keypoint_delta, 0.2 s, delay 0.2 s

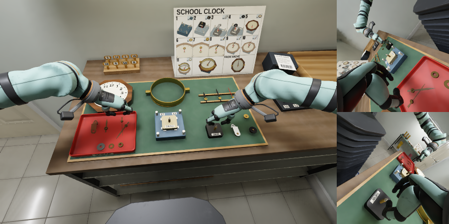R 181 458 276, -1 100 0, -100 -1 -9, 12, tips 14 22 91, 15 57 92, 5 36 62. L -162 423 291, -3 99 11, -99 -2 -11, 12, tips 14 -22 91, 15 -57 91, 6 -36 62. Base. Head -5 46. Camera 521, 1 81 58, 100 -1 0

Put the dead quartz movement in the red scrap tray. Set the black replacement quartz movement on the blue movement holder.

R500500500505500501496500500t500500500m500500500 L593497509500502486509501486t500501500i500501500m500500500 B500500500
